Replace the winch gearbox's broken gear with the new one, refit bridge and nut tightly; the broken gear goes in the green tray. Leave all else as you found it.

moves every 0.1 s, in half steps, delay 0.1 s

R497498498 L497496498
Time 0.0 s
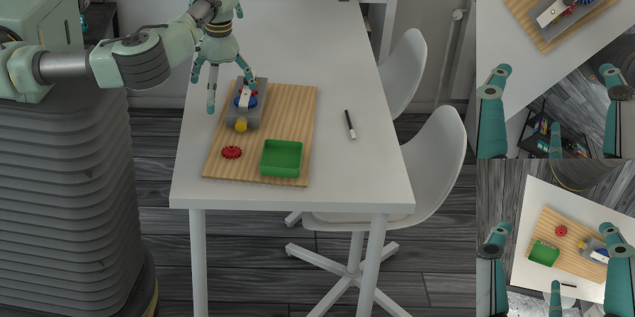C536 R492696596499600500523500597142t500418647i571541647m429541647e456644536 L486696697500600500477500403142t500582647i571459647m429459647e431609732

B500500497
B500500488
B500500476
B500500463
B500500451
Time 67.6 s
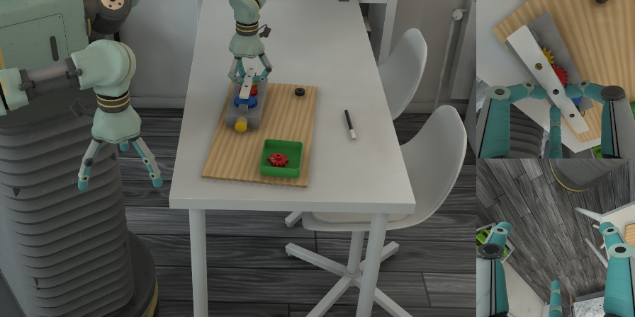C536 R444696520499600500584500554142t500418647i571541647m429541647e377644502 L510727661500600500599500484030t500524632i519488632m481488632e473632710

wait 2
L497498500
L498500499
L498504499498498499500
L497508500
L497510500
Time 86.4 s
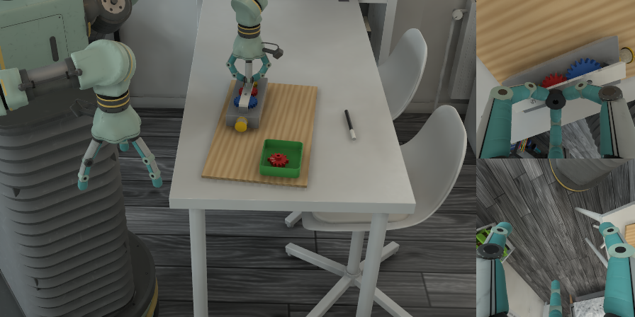C536 R444696520500600500584500554142t500418647i571541647m429541647e377644502 L512730664501600500487500401023t500520631i517490631m483491631e474628706

L498498499500664500500e509492489
L497498500502662501500m511503495
L497498500502662501500
L497496500501662498500
L498496499501662498500e506494489
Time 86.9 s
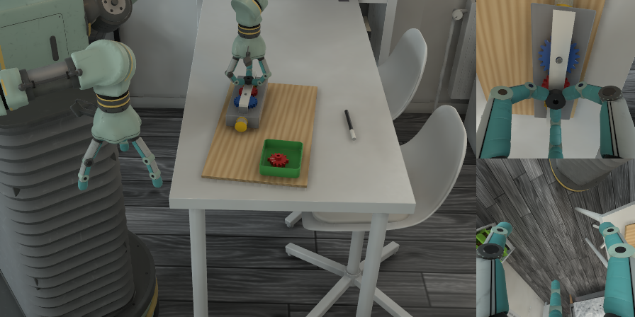C536 R444696520499600500584500554142t500418647i571541647m429541647e377644502 L512730664500600500406500466023t500520631i517490631m483490631e475625704

L498496499500636500500t500497498i495503497m505502497
L498496499500590500500t500500499i499500500m500501500
L497496500500520500500t500501500i501499500m499499500
L497496500500444500500t500502500i502499500m498498500
L497496500500386500500t500503500i503498500m498497500
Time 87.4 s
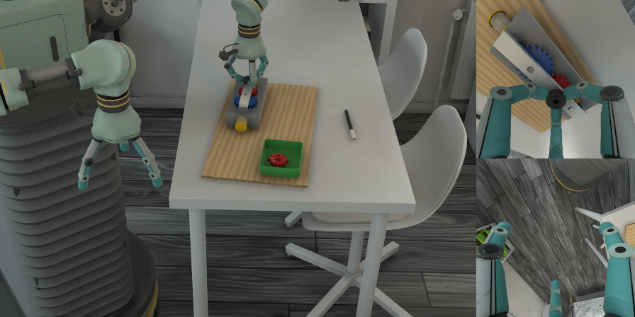C536 R444696520499600500584500554142t500418647i571541647m429541647e377645502 L512730663501600500405501531027t500522631i518489631m481490631e476624703

L497496500500354500500t500507500i507496500m494496500e501514508
L499496502500342500500t500508501i507496501m493496501
L499498502498340499500i506497501
L497498500498338499500
L497498500498338499500
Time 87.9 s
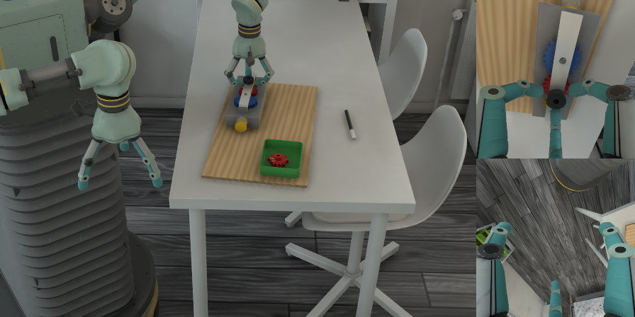C536 R444696520499600500584500554142t500418647i571541647m429541647e377644502 L512730663501600500420501440044t500531632i525485632m474485632e475625704

L497496500497338500500e499518512
L497496500499336502500
L496496502499336502500
L497498500500336500500e500518510
L497498500500338500500
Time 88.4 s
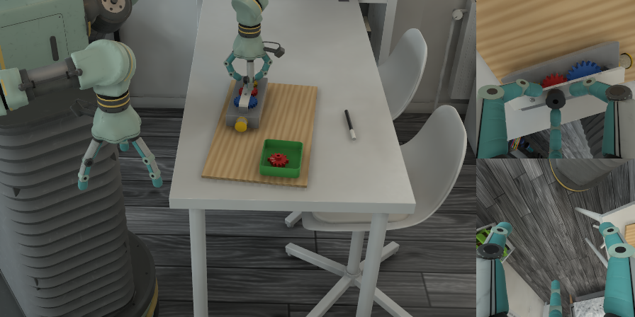C536 R444696520499600500584500554142t500418647i571541647m429541647e377644502 L512730664500600500516500401045t500531632i526485632m474485632e474628706

L497498500498338499500
L497496500500338500500e497522513
L497496500500338500500
L497498500500338500500
L499498502500338500500
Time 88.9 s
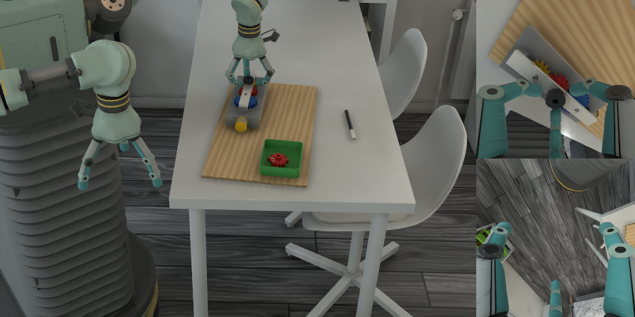C536 R444696520499600500584500554142t500418647i571541647m429541647e377645502 L512730663500600500595500468045t500531632i526485632m474485632e473631709

L497498500498338499500e499524512
L497496500498338499500
L497496500498338499500
L497496500500338500500e499526512
L497498500500338500500
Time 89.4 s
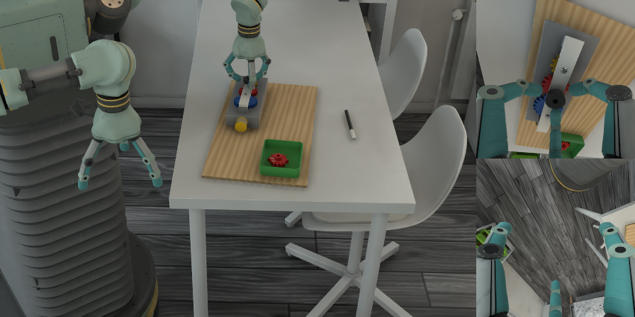C536 R444696520500600500584500554142t500418647i571541647m429541647e377644502 L512730664501600500572500569045t500531632i526485632m474485632e472635711

L497498500499338502500
L497498500497338500500t500493500i493504500m507504500e499532512
L499496502498338499500t500489500i490506500m510506500
L497496500500362500500t500489500i490506500m510506500
L497498500500410500500t500499500i499501499m501501499
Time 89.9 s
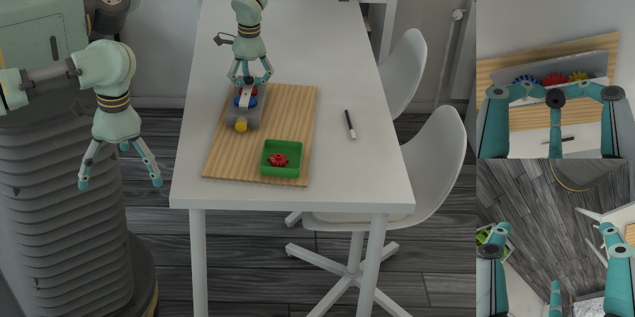C536 R444696520500600500584500554142t500418647i571541647m429541647e377644502 L512730664501600500473500596029t500523632i519489632m480489632e471640714

Lt500499498i496502497m504502497
L497498500500484500500t500495496i492504494m508505494
Li491505494m509505494
Li492504495
Lt500493497i491505495m509505495
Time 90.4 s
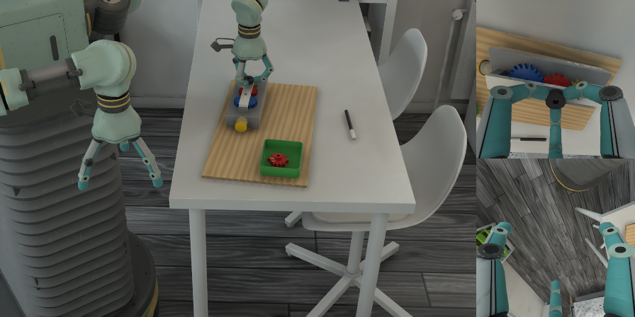C536 R444696520499600500584500554142t500418647i571541647m429541647e377644501 L512730664500600500446500584024t500521631i517491631m483490631e471642714

Li490505495
Lm509506495
L497494500t500493497i490505494m510506494
hold
L496494502i489506494
Lt500493496i489506493
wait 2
L497496500500548500500
L497496500500598500500e506488492
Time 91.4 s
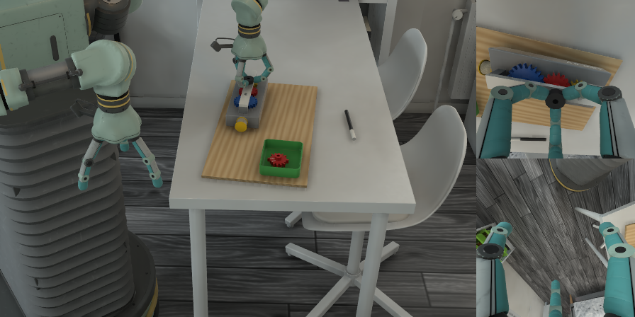C536 R444696520499600500584500554142t500418647i571541647m429541647e377644501 L512730664500600500446500584023t500520631i517490631m483490631e471642714

L497496500500640500500
L497496500500656500500
L497496500501660498500
L497496500501662498500e507478488
L497496500501662498500
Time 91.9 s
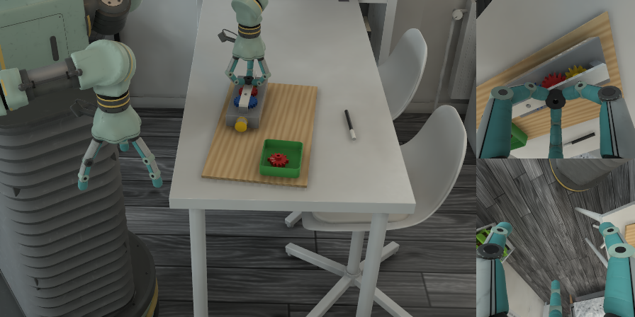C536 R444696520499600500584500554142t500418647i571541647m429541647e377644501 L512730664500600500523500597023t500520631i516490631m483491631e472638712

L496496502500662500500i490507493m512505493
L498496503500662500500
L498496503500664500500e508482486
L499496502501664498500
L499496502501664498500
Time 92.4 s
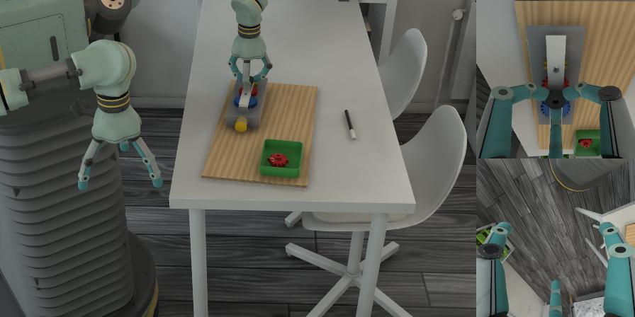C536 R444696520499600500584500554142t500418647i571541647m429541647e377644502 L512730663500600500597500525023t500520631i516490631m483491631e473633710

L499496502501662498500
L497496500500662500500e508484486
L499496502500662500500
L499496502500662500500
L499496502501662498500
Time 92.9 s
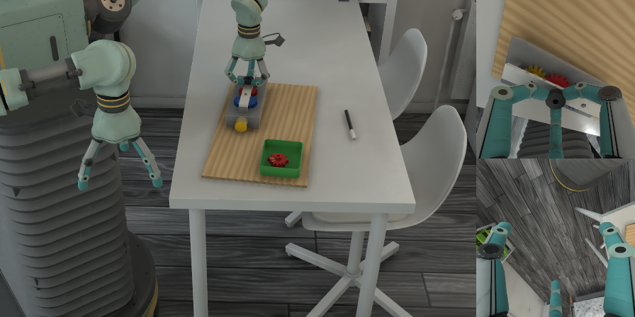C536 R444696520499600500584500554142t500418647i571541647m429541647e377644502 L511730664500600500567500426023t500520631i517490631m483491631e474630708

L497496500501662498500e507488488
L497496500501664498500m512504493
L497496500500664500500
L499496502500664500500
L499496502500662500500e507492491
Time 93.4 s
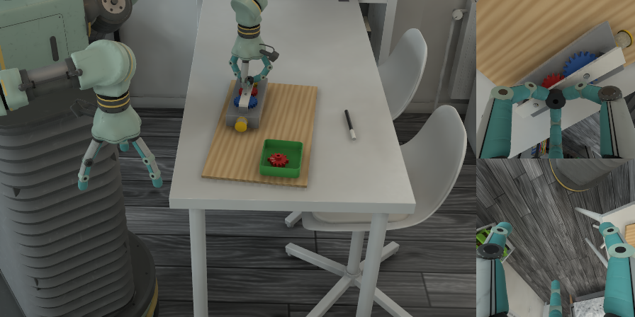C536 R444696520499600500584500554142t500418647i571541647m429541647e377644502 L511730664501600500465500406023t500520631i517490631m483490631e475627705

L497496500501662498500
L497496500501662498500
L497496500501662498500
L497496500503654500500t500495497i492505495m509503495e507496491
L497496500500614500500t500498499i497502498m503501498
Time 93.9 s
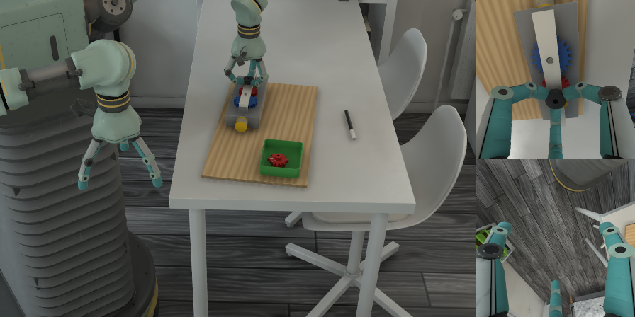C536 R444696520499600500584500554142t500418647i571541647m429541647e377644502 L512730664501600500401501487023t500520631i517490631m483490631e476624703

L497494500500560500500t500501500i501500500m499500500
L497494500500480500500t500502500i501499500m498499500
L497496500500414500500t500503500i503499500m498499500
L497496500500366500500t500504500i503498500m497498500
L497498500498346499500t500509500i508495500m493496500
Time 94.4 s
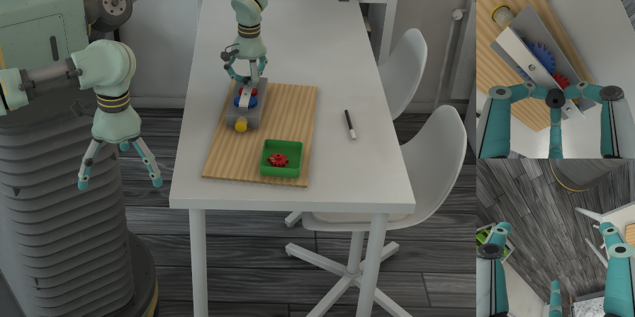C536 R444696520499600500584500554142t500418647i571541647m429541647e377644502 L512730664501600500402500519028t500522632i519489632m481489632e476624703

L499498502498340499500t500507501m493496501e498514509
L497498500498338499500
L497496500497338500500i502499501
L496496502499338502500e500518510
L497496500499338502500
